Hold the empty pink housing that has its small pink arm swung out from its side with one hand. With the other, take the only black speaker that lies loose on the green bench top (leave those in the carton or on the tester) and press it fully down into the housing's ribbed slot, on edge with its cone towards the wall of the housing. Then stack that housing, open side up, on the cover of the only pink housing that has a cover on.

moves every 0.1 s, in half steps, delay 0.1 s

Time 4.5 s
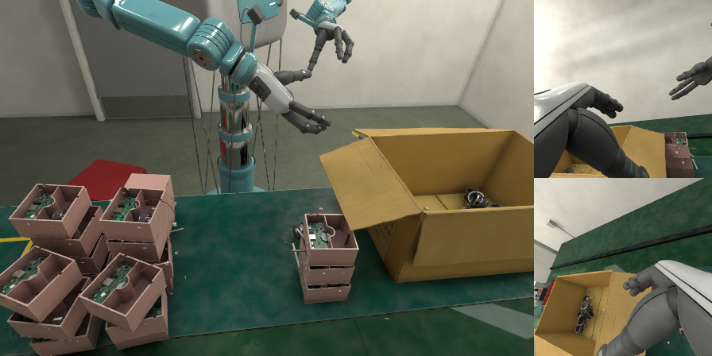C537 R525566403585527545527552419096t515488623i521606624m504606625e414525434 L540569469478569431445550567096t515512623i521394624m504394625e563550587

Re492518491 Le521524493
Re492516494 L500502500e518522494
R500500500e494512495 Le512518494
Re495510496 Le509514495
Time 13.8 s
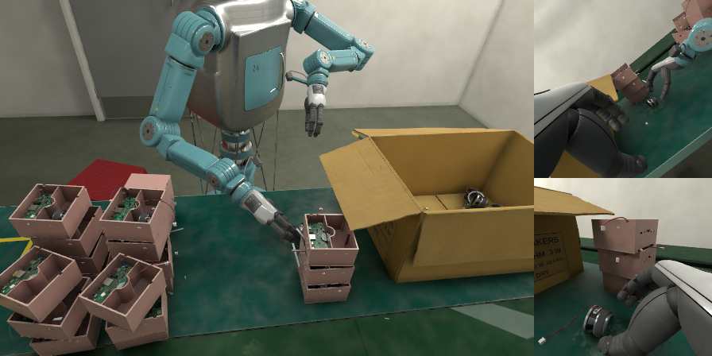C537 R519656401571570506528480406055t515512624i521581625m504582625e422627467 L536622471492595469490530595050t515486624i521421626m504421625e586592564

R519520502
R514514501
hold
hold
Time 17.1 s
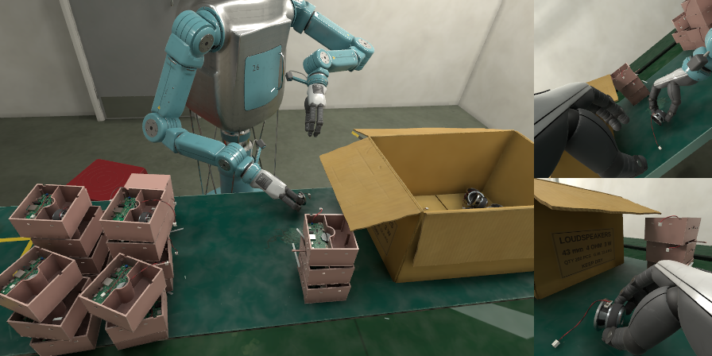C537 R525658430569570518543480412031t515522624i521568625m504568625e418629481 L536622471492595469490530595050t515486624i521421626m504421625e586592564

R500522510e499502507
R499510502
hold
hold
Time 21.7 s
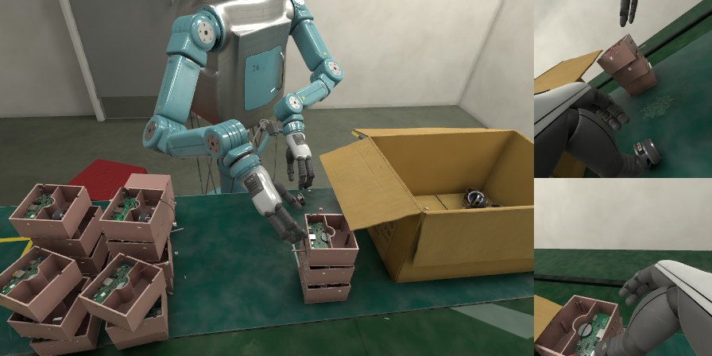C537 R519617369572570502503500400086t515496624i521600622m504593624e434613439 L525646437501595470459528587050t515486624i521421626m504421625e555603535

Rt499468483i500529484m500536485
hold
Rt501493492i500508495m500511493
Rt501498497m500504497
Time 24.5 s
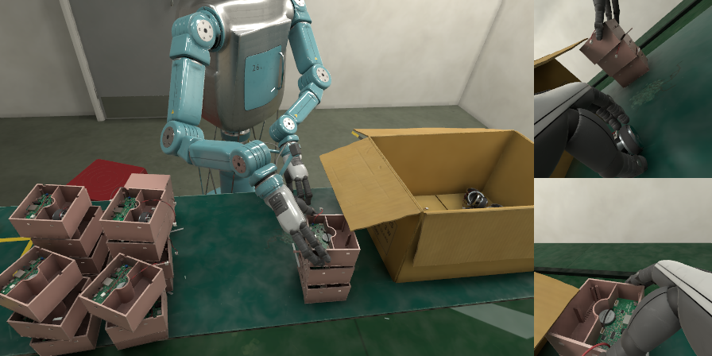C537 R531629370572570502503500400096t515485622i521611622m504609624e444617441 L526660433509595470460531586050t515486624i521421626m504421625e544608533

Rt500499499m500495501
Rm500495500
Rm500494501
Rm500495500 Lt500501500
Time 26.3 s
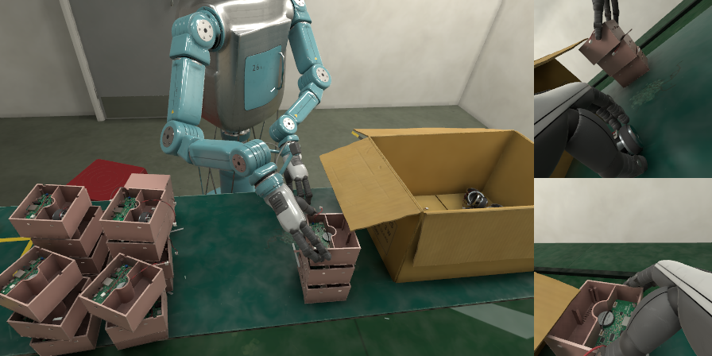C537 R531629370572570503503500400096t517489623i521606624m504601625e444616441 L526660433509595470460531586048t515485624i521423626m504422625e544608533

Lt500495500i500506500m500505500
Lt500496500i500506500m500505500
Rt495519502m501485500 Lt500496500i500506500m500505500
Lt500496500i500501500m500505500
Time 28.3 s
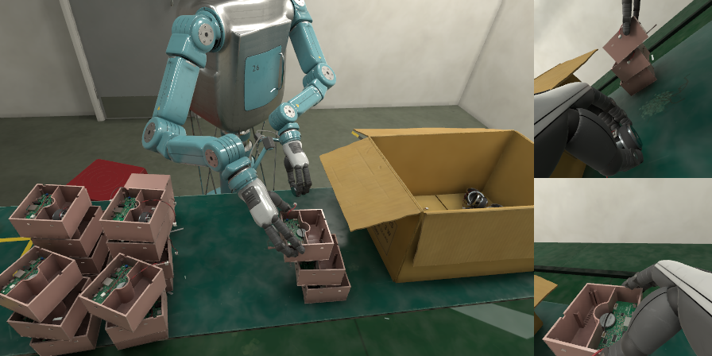C537 R513626373571570505507500400096t512490623i523605625m504602626e424615445 L525648434509594467461534586030t515477624i522431626m504433625e550607535

R436510572500484500500t502516502i497481504 L495440504474510498500e532498517
R461522579500484500500 L496440502474510498500e528500517
R489536585500486500500 L496452502478508498500t506465487e519502515
R509548593502486501500 L497464500484506498500e513500510
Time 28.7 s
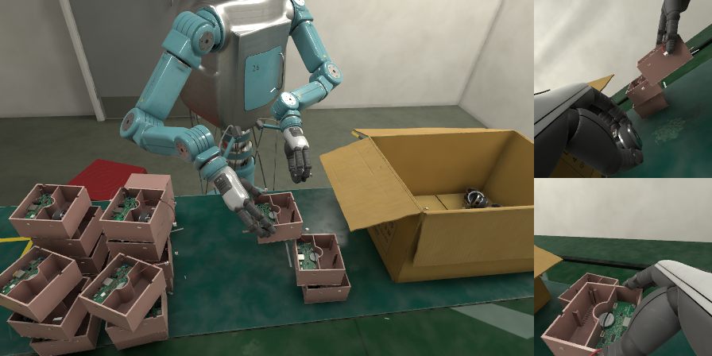C537 R501629389570571511517499401096t515490623i522605624m504601626e411617457 L524635434508586450467549581030t515477624i522431626m504433625e556606538

R517550595502486501500 L500482500491502498500e506500505
R520552594500486500500 L500494500
R520552594500486500500
R519552593500486500500
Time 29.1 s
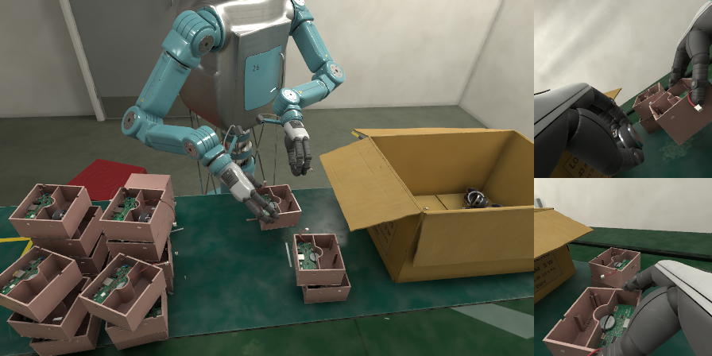C537 R505640409568571518527499404096t515490623i522602625m504601626e409621470 L524631434508583445469554578030t516477624i522431626m504433625e557606539

R516554581500488500500
R512554563502490501500
R506548535t501516502i497485503
R501538511
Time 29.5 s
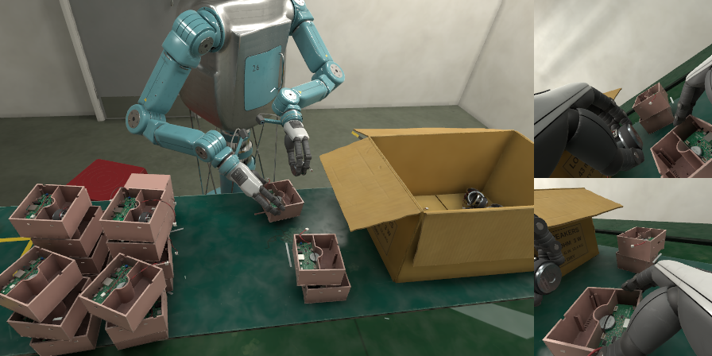C537 R508651425566571524534500406096t515490623i522602625m504601626e408623478 L524632434508584446469554578030t516477624i522431626m504433625e557606539

R500526503
R500522500
hold
Rt498523502i498485503m499490499
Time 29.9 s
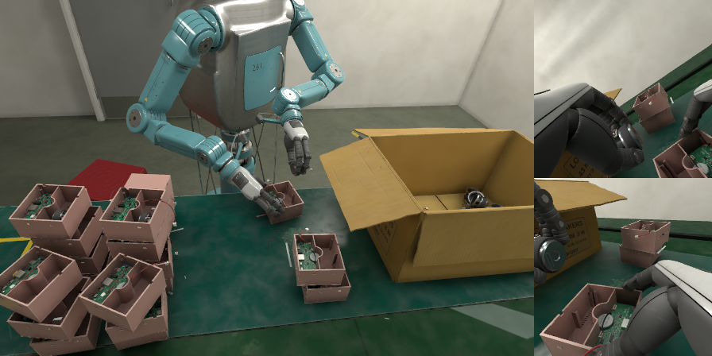C537 R508654425567570523534498406096t518489623i522602625m505600626e408623479 L524631434508583445469554578030t516477624i522431626m504433625e557606539

hold
hold
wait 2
L504502495
hold
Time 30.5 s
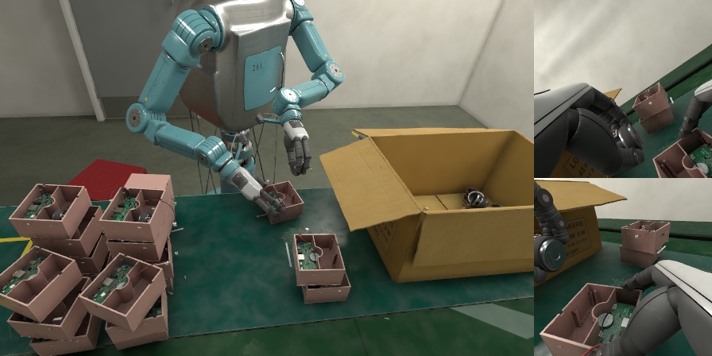C537 R508654426567570523534497406096t518490623i523603625m505601625e407623479 L524631434508583445469554578030t516477624i522431626m504433625e557606539

hold
hold
hold
hold
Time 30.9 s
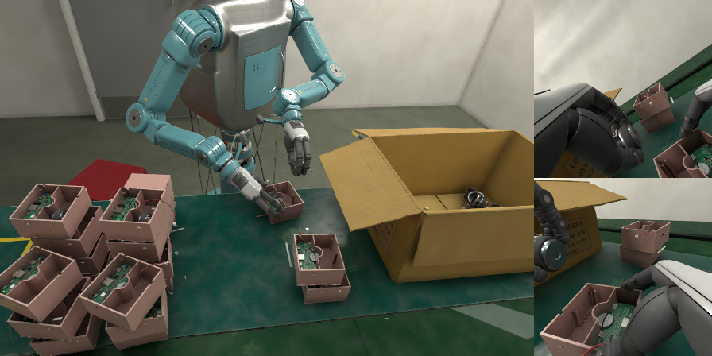C537 R508654426567570523534497406096t518490623i523603625m505601625e407623479 L524632434508583445469554578030t516477624i522431626m504433625e557606539

R501502498500500500500
hold
hold
hold
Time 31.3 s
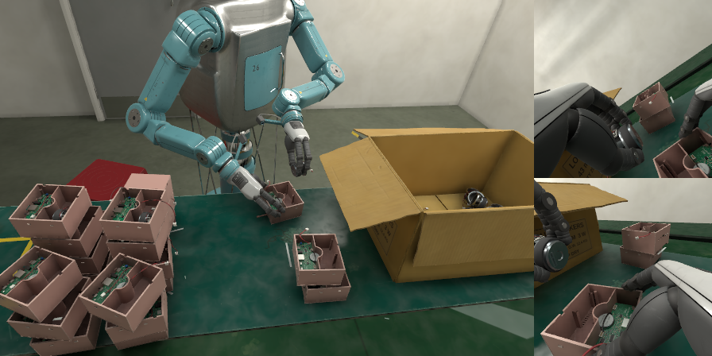C537 R508654426568570522535496406096t517491623i522603625m504601625e407623480 L524632434508584446469554578030t516477624i522431626m504433625e557606539

hold
R500500500500500500500
hold
hold
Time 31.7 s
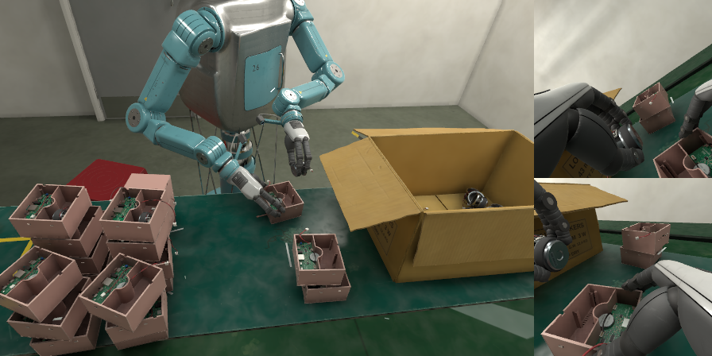C537 R508654426568570522535496406096t517491623i522603625m504602625e407623480 L524632434508584446469554578030t516477624i522431626m504433625e557606539

hold
Rt499516502i499487503m501490500 L498512493
R501502498t500506501i500496501m500496500 L497524485499502502500
R500508500502502501500t500499500i500501500m500501500 L493538477
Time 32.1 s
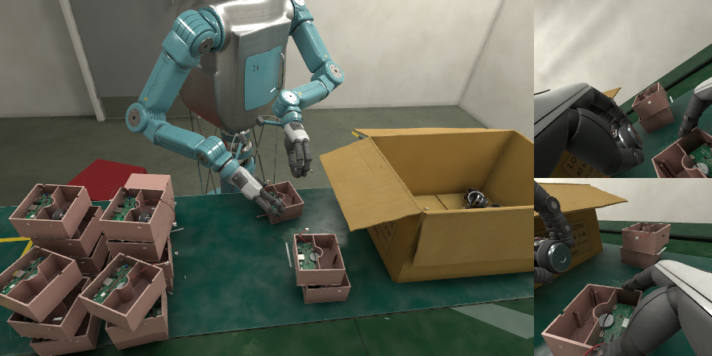C537 R508654426568570522535496406096t517491623i522603625m504602625e407623480 L524634432507583445469554578030t516477624i522431626m504433625e555607538

R500514503503504502500t500499500i500501500m500501500 L491546473499500502500
R499512504503506502500t500499500i499502499m500502500 L491542475500500503500
R500506503500504500500t500500501i499502499m500502500 L494532482i498527490m500508497
R500502503500502500500t500499500i499503499m500504500 L497516490499500502500
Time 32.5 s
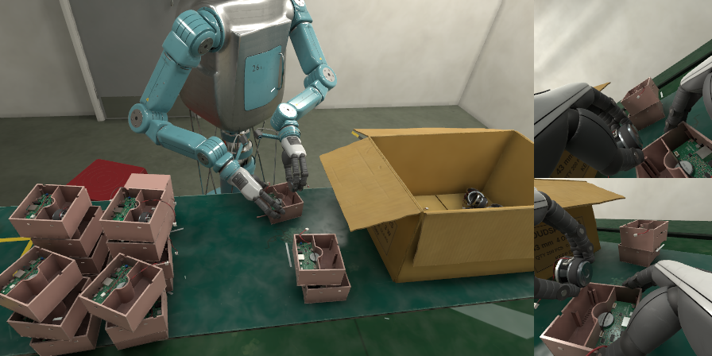C537 R508655426568570521532497405096t517486622i523606624m504604625e408624482 L522642427506583445468554578030t516477624i521431626m504433625e550609536

R500504503t501500500i499503498m500502500
Ri499503498 Lt503467488i501525491m500507498
Ri499502498 Lt502475492i501520494m501504499
Rt501502500i499502498
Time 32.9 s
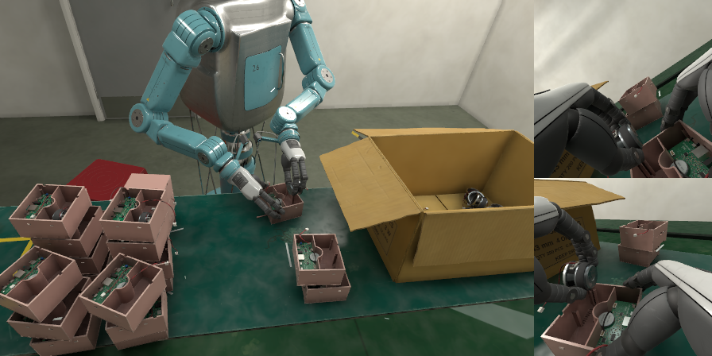C537 R508655426568570520532497405096t517485622i523607624m504606625e408624483 L522643427505583445468554578030t516477624i520431626m504433625e548609536

Ri498503497
hold
Rt499500500 L499498502
Rt498499500i500500501
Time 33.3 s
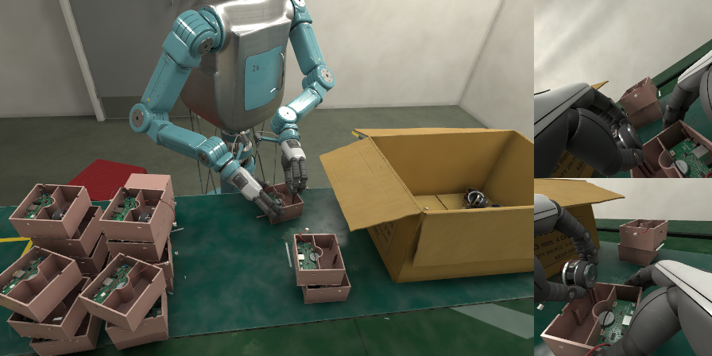C537 R508655426568570521532497405096t518487622i521609621m504606625e408624483 L522643427505583445468554578030t516477624i520431626m505433625e548609536

Rt498500501i501497503
Ri501495503
Rt499502501
Rm500499500
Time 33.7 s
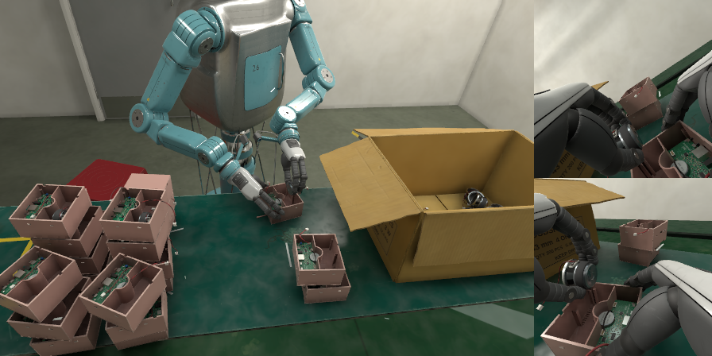C537 R508655426568570520531497405096t515485622i522608623m504605625e408624483 L522643427505583445468554578030t516477624i520431626m505433625e548609536

Ri499498501m500495500
hold
Rm500495500
Rt500510503i499493502m500498500
Rt500520505i499487504m500495501
Rt500530505i499481504m501491501
Rt500530505m501490501
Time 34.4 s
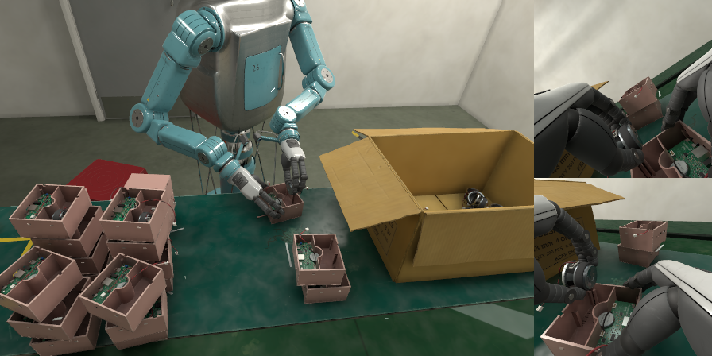C537 R508655426569570520531496405096t516489623i522606624m504602625e408624483 L522643427505583445468554578030t516477624i520431626m505433625e548609536

Ri499482504
hold
Rt500527504
hold
L501504498500502500500
L502512497t501475493
L504520498
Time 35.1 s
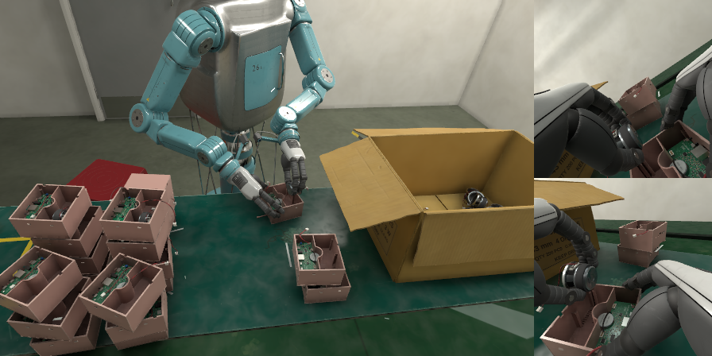C537 R508655426569570520531497405096t516489623i523605624m504602626e408624483 L522644427505583445469554578030t515477624i520431626m505433625e548609536

L501524498501502498500e497500498
L503524500
L504520501500500500500
L506518502
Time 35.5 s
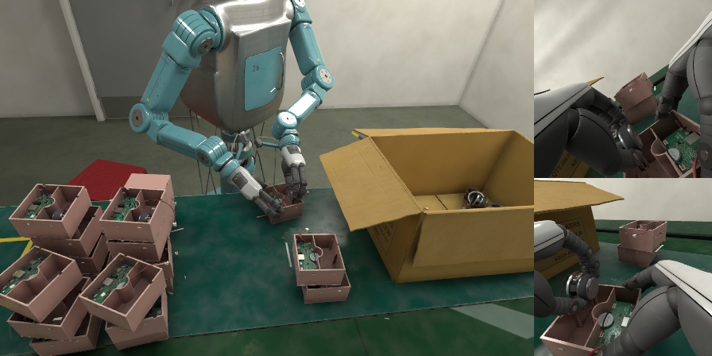C537 R508655426569570520531497405096t516489623i523605624m504602626e408624483 L522648427505583445470554579030t514477624i520431626m505433625e547610536

L506516502
L506516502t503471490i500523492m500506498
L506518502t503468489i500525492m500507498
L504516501t503465487i499527490m500508497
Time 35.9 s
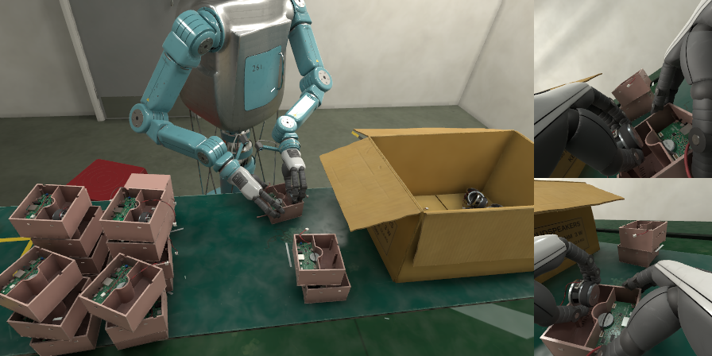C537 R508655426569570520531497405096t516489623i523605624m504602626e408624483 L523652427505583445469554579030t516477624i522431626m505433625e546611537

L504512501
L506508502
hold
hold
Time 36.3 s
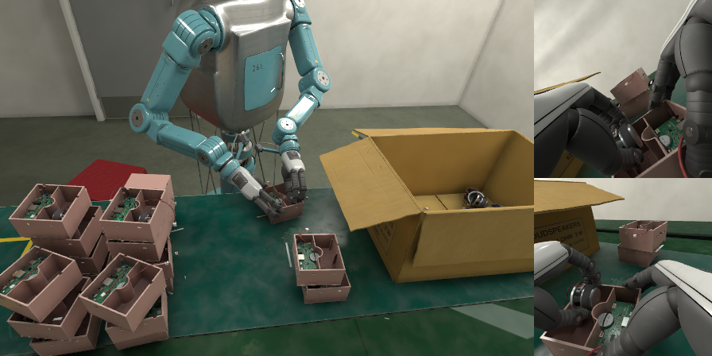C537 R508655426569570520531497405096t516489623i523605624m504602626e408624483 L522653427505583445470554579030t516476624i520431626m504433625e545612537

hold
L507508501
L507512501
hold
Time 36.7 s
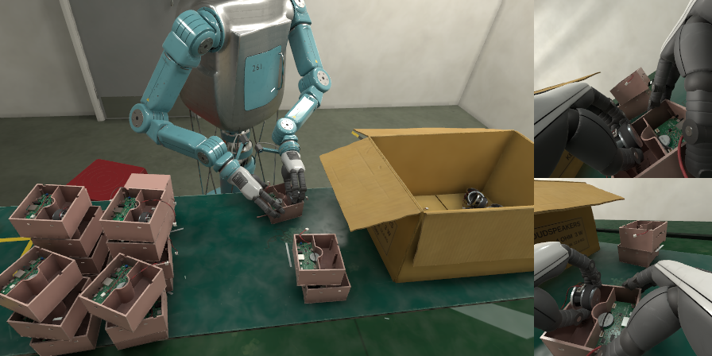C537 R508655426569570520531497405096t516489623i523605624m504602626e408624483 L522653427505583445470554579029t516476624i520431626m504433625e545612537

L506512502
L507514501
L507514501
L509514502
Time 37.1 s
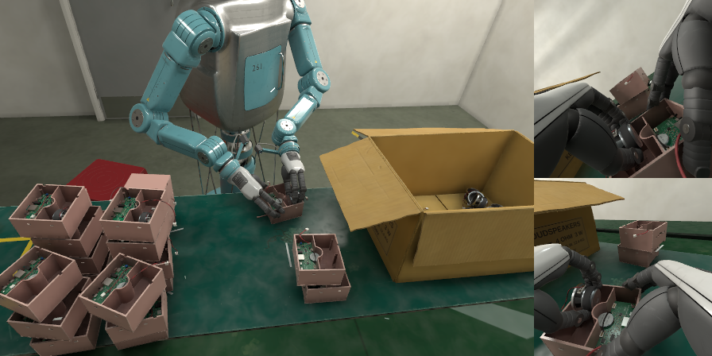C537 R508655426569570520531497405096t516489623i523605624m504602626e408624483 L522654427505583444470554578029t516476624i520431626m504433624e545612537

L507516501
hold
L507510501
hold
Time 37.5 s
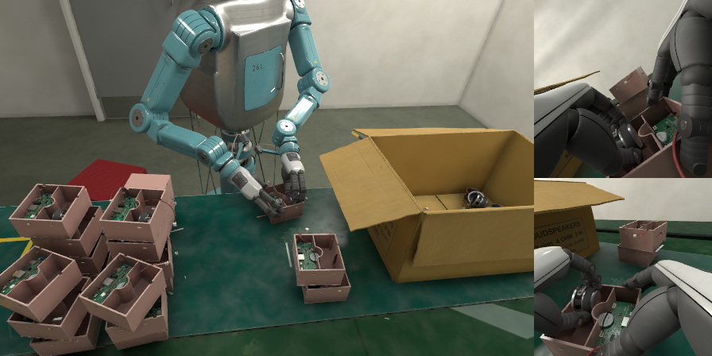C537 R508655426569570520531497405096t516489623i523605624m504602626e408624483 L522654427505583444470554578029t515476624i520431626m504433624e544612537

hold
L501500498500500500500
hold
hold
Rt500526504i497483504m501490501
L500500500
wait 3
Lt502470490i500524492m500506498
Lt500487497i500510497m500503499
Lt500501500i500499500m500499500
Li500499500
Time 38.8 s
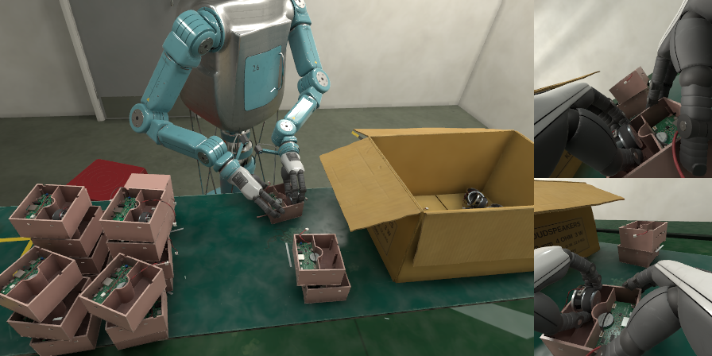C537 R508655426569570520531497405096t516489623i522605624m504602626e408624483 L522654427505583444470554578031t515477624i520430626m504433625e544612537

Lt500501500i500498500m500498500
Lt500501500i500497500m500497500
Lt500504500i500495500m500494500
Lt501507500i500491500m500489501
